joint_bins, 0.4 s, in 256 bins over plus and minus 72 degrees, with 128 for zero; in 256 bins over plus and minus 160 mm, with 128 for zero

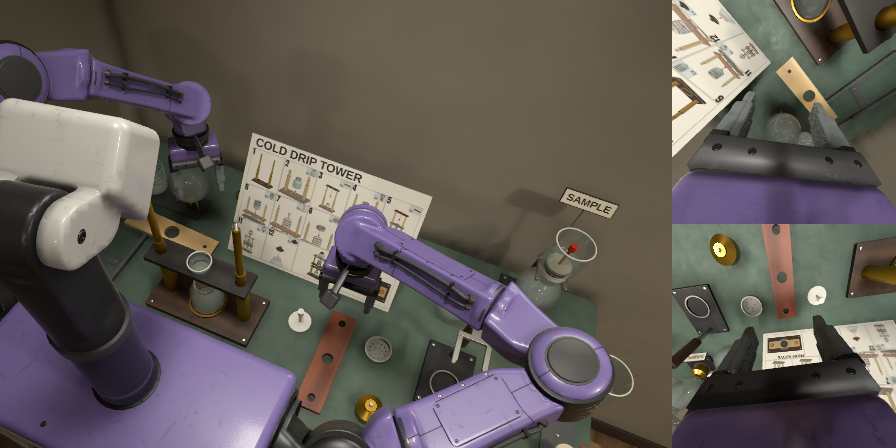R joints 114 52 66 126 -53 -94 95, 395 -159 911, 0 -1 -100, -6 100 -1, 78. L joints 140 15 13 95 -4 -62 70, 518 228 904, -9 -7 -99, -63 78 0, 76. Torso joints 697. Base. Camera -60 -224 1729, 59 14 -79, 37 -92 11

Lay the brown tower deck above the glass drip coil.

105 125 119 126 93 147 133 210 109 137 126 94 132 112 116 206 128 128 128 128
